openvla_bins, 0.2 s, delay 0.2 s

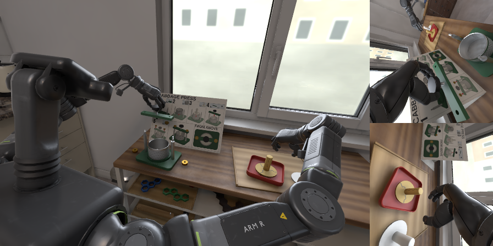R 427 118 714, 37 64 67, -65 -34 68, 49, tips 14 15 124, 24 78 125, 6 78 126, -10 40 65, -22 40 58. L -152 -87 892, 17 59 79, -92 -19 33, 43, tips 16 -17 124, 24 -75 125, 7 -75 125, -10 -43 56, -22 -42 51. Base. Camera 539, 3 -90 -43

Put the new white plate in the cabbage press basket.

147 132 123 127 153 139 129 128 128 128 128 128 128 128 128 128 128 128 128 128 127 129 128 128 128 128 128 128 75 128 128 128 128 128 128 128 128 128 128 128 128 128 128 128 128 128 128
